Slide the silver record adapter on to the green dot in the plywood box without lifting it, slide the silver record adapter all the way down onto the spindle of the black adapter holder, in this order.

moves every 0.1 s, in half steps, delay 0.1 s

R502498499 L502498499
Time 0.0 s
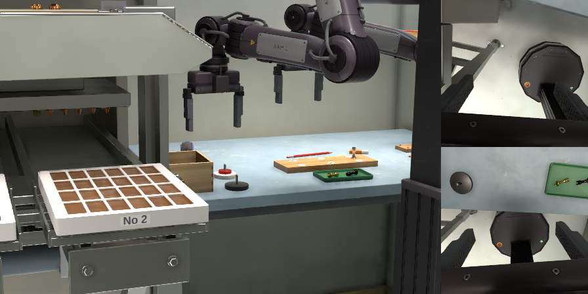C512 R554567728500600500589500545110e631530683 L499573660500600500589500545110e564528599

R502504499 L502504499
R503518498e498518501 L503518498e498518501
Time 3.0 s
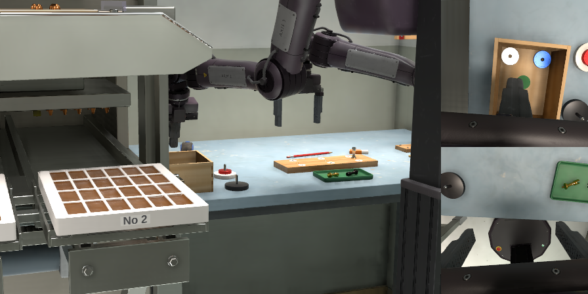C512 R554582728500600500589500545110e631545683 L471598732492596526595500530000e536542649

hold
L503498498
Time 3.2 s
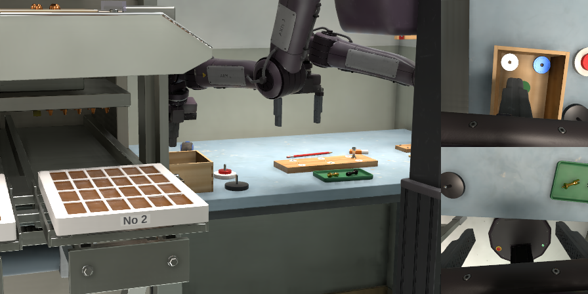C512 R554582728500600500589500545110e631545683 L471597733492596528596500529000e536541650

hold
hold
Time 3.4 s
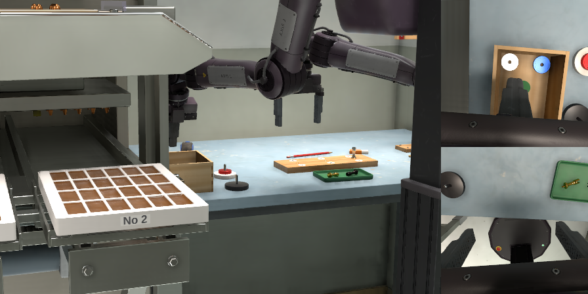C512 R554582728500600500589500545110e631545683 L471597733491596528596500529000e536541650

hold
hold
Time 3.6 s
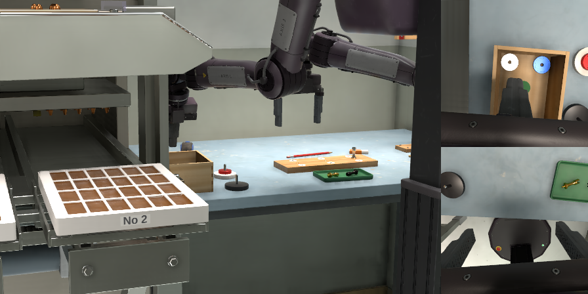C512 R554582728500600500589500545110e631545683 L471598733491596528596500529000e536541650

L503496498
hold
hold
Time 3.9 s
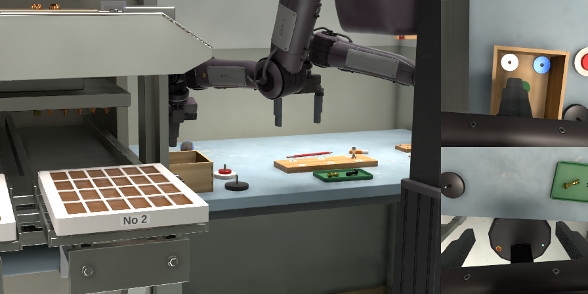C512 R554582728500600500589500545110e631545683 L471597733491596528596500529000e536541650

hold
L500510504
L497522511
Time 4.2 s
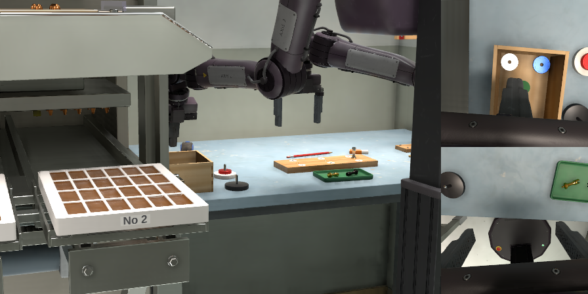C512 R554582728500600500589500545110e631545683 L471597733491596528596500529000e536542650

L494542518
L490558525
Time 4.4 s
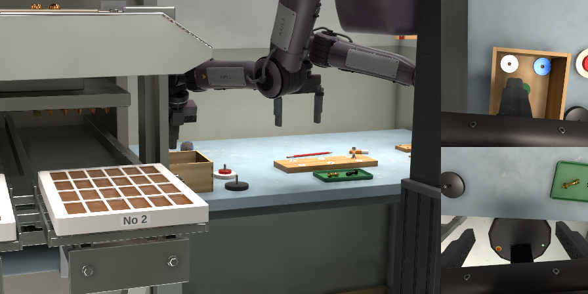C512 R554582728500600500589500545110e631545683 L470600734492596528596500529000e535541651

L488562526
L489558521
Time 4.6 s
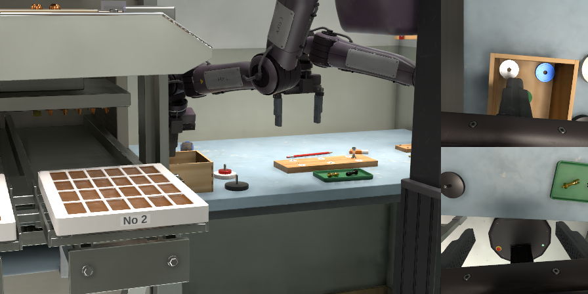C512 R554582728500600500589500545110e631545683 L469607737492596528596500528000e532539654

L497548511
L501536502
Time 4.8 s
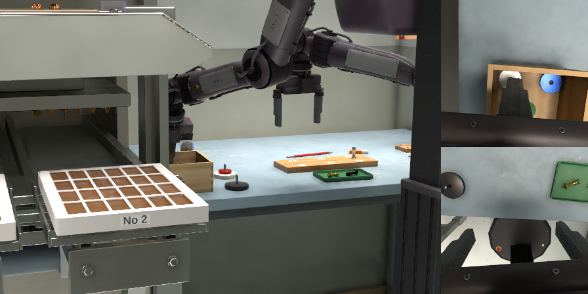C512 R554582728500600500589500545110e631545683 L467614740492596528596500528000e529536658

L501524497
L502514499
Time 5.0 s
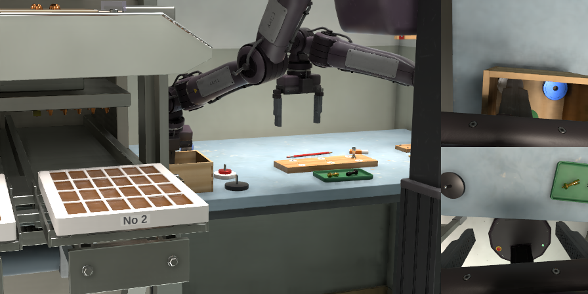C512 R554582728500600500589500545110e631545683 L467618740492596528596500528000e527534659

L503508498
L505506497
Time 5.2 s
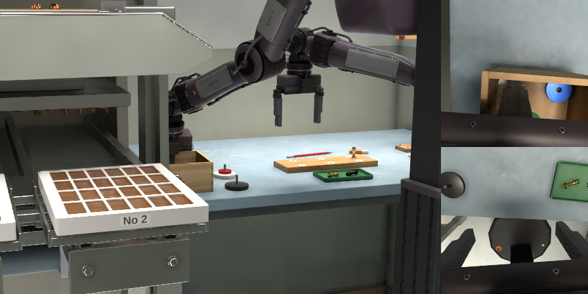C512 R554582728500600500589500545110e631545683 L467620740492596528596500528000e525533660

L509508492497500499500
L514508489493500497500
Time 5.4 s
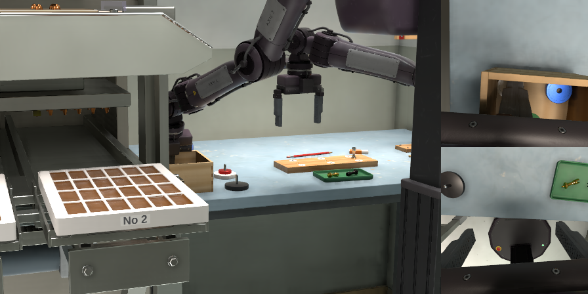C512 R554582728500600500589500545110e631545683 L467620741491595529596500529000e525533660

L520508483488500496500
L523508481488500496500
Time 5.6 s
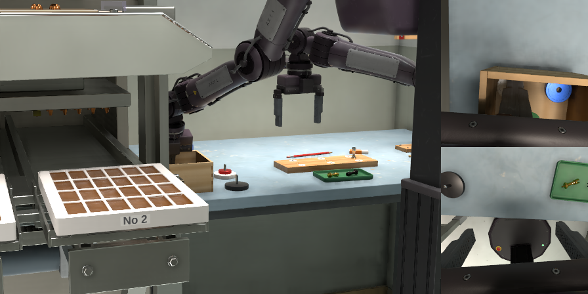C512 R554582728500600500589500545110e631545683 L468620740492596527596500529000e525533660

L526508477488500496500
L527508476485500495500
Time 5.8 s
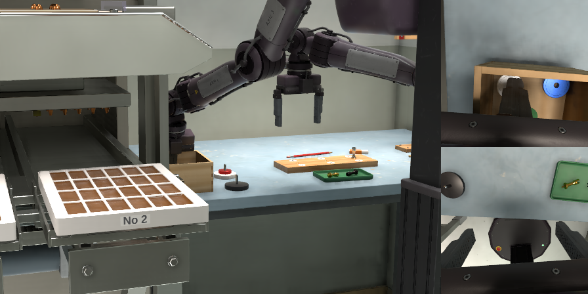C512 R554582728500600500589500545110e631545683 L469620739493597523596500529000e526533660

L527508476485500495500
L527508476485500495500
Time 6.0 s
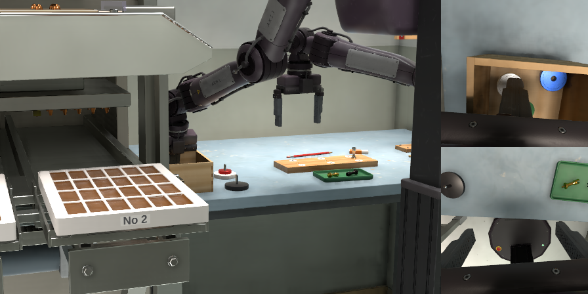C512 R554582728500600500589500545110e631545683 L471621737494598518596500529000e527534660

L527510476485500495500
L527508476485500495500
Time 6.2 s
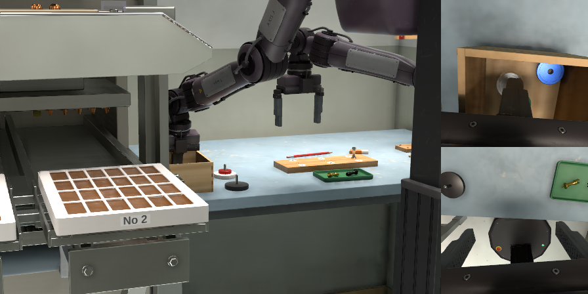C512 R554582728500600500589500545110e631545683 L474621735495599514596501529000e527534659

L527510476485500495500
L522508479488500496500
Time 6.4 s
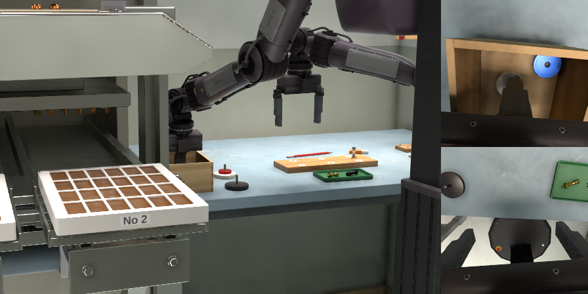C512 R554582728500600500589500545110e631545683 L476621733497600509596500529000e527534659

L519508481490500495500
L517508482491500496500
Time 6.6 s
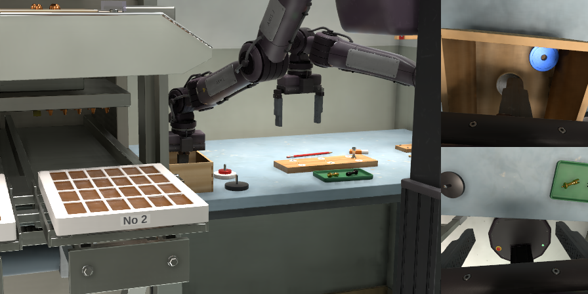C512 R554582728500600500589500545110e631545683 L478621732498600504596500529000e527534659

hold
hold
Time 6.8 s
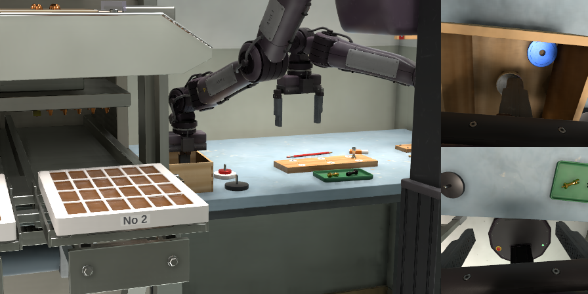C512 R554582728500600500589500545110e631545683 L479621730500600501596500529000e527534660

hold
L507494493497500499540
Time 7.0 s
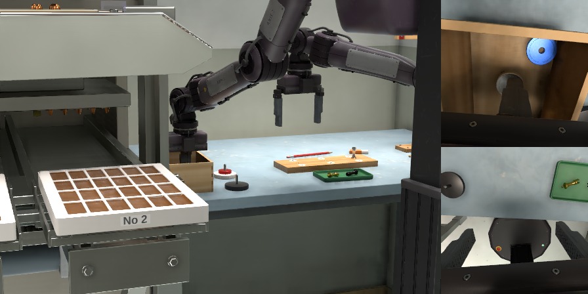C512 R554582728500600500589500545110e631545683 L479621730500600501596500529000e527534660

L505484492497500499540
L497482495500502500540
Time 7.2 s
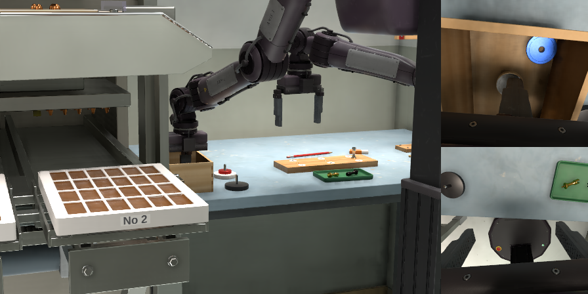C512 R554582728500600500589500545110e631545683 L480621730500600500596500529000e528534659

L495490491501502502540
L498496492501500502540
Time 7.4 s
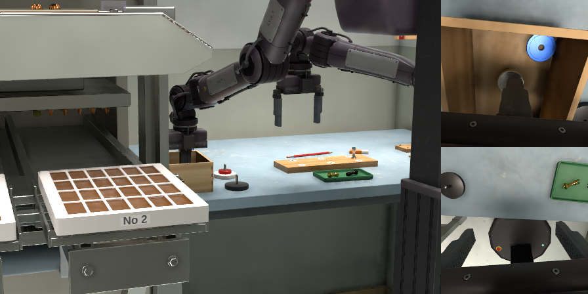C512 R554582728500600500589500545110e631545683 L479619729500600500596500529004e528535658

L501496497500500500535
hold
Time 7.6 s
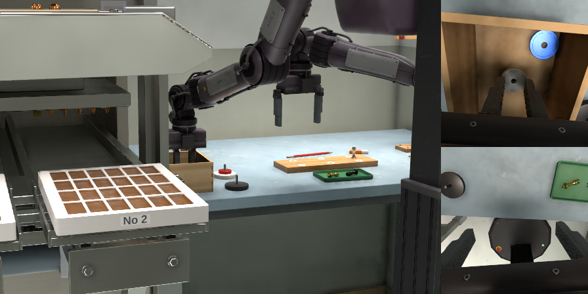C512 R554582728500600500589500545110e631545683 L479619728499600500596501528033e528536657

L502498499
hold
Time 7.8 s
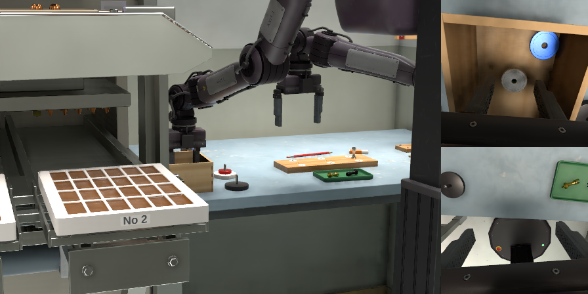C512 R554582728500600500589500545110e631545683 L478619729500600500596500528053e528535658

hold
hold
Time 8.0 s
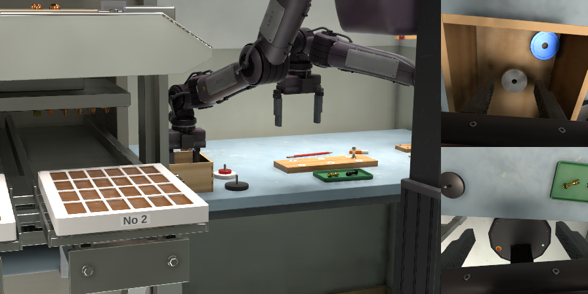C512 R554582728500600500589500545110e631545683 L478619729500600500596500528054e528535658

hold
L503506498
L504514500
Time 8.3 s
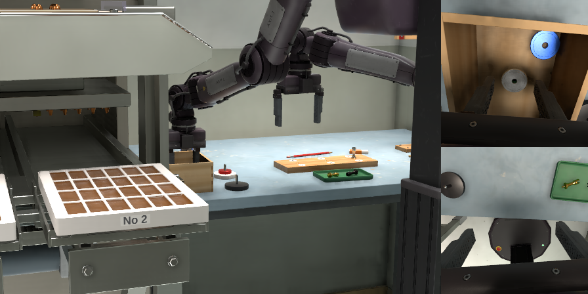C512 R554582728500600500589500545110e631545683 L478619729500600500596500528054e528535658

L503516501
L502512499
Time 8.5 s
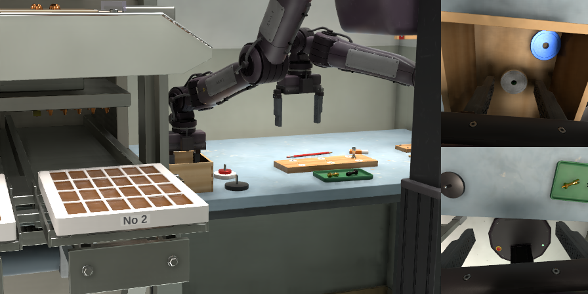C512 R554582728500600500589500545110e631545683 L479621729500600500596500528054e527535658

hold
hold
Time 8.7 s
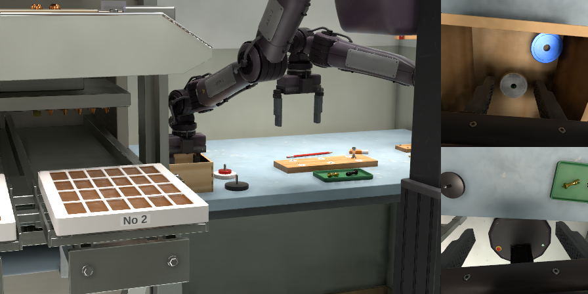C512 R554582728500600500589500545110e631545683 L479623729500600500596500528054e527534659

hold
L503498498
L503498498500500500460
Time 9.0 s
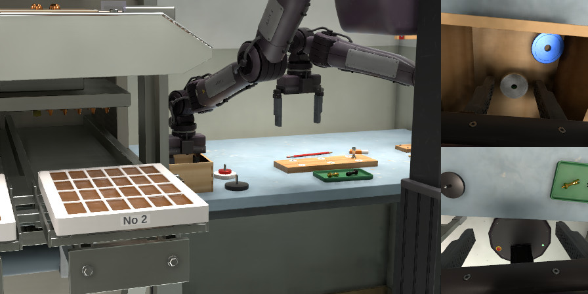C512 R554582728500600500589500545110e631545683 L479623729500600500596500528054e527534659

L503498498500500500460
L503498498500500500460
L503498498500500500460
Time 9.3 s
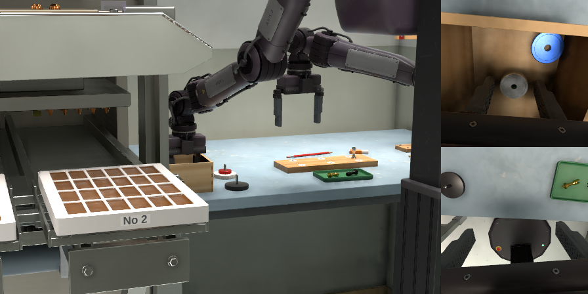C512 R554582728500600500589500545110e631545683 L479623729500600500596500528047e527534659

L502496499500500500490
L502496499500500500490
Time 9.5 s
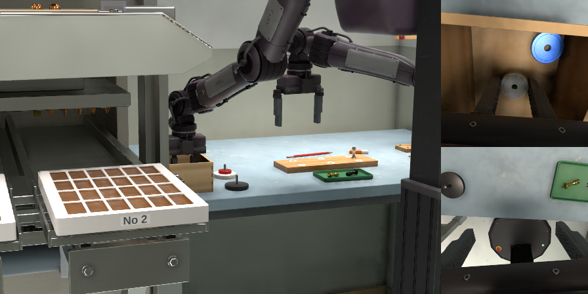C512 R554582728500600500589500545110e631545683 L479623729500600500596500528037e527534659

L502494496500500500490
L502486496
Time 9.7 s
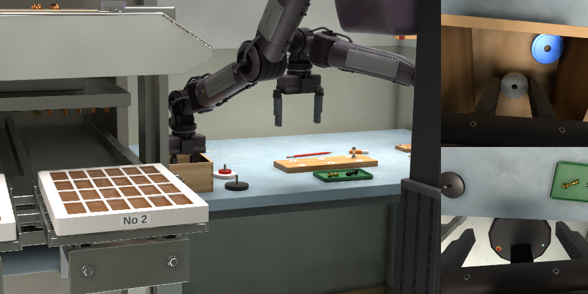C512 R554582728500600500589500545110e631545683 L478623729500600500596500528037e527534660

L503470498
L506446499
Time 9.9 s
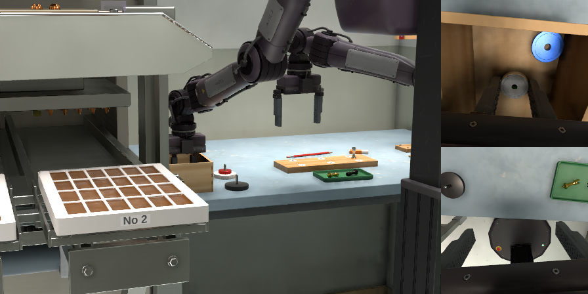C512 R554582728500600500589500545110e631545683 L478622729500600500596500528037e527534659

L510424496
L515412498
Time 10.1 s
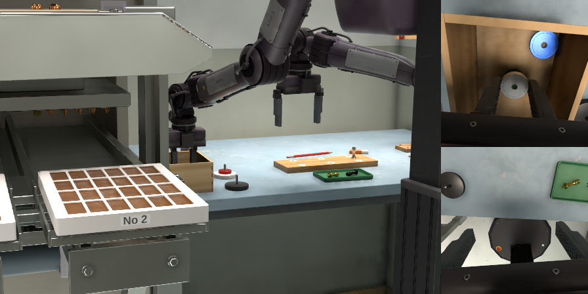C512 R554582728500600500589500545110e631545683 L479616729500600500596500528037e528536657

L523412495
L549436491
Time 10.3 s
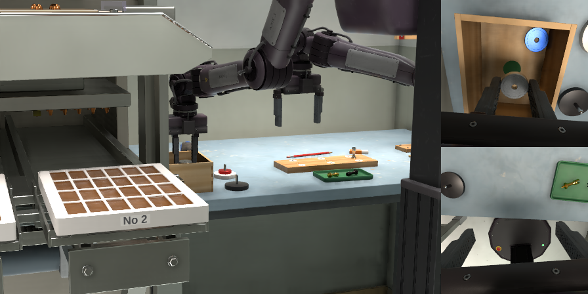C512 R554582728500600500589500545110e631545683 L480607729500600500596500528037e530538654

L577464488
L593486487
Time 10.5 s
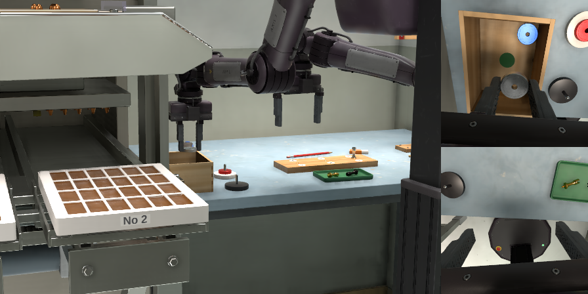C512 R554582728500600500589500545110e631545683 L485599728500600500596500528037e532540650

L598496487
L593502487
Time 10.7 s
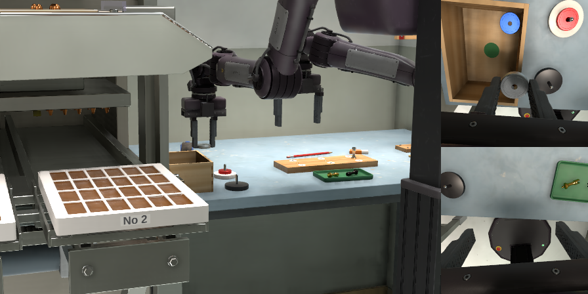C512 R554582728500600500589500545110e631545683 L494597727500600500596500528037e535543646

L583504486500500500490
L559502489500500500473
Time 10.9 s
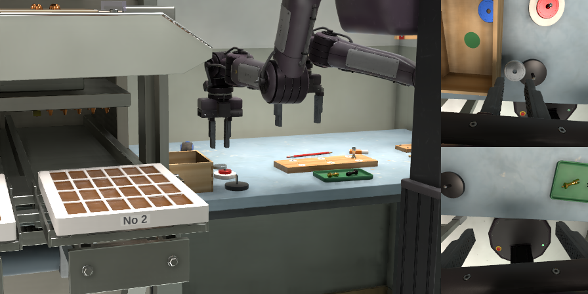C512 R554582728500600500589500545110e631545683 L505598725500600500596500528027e538545642

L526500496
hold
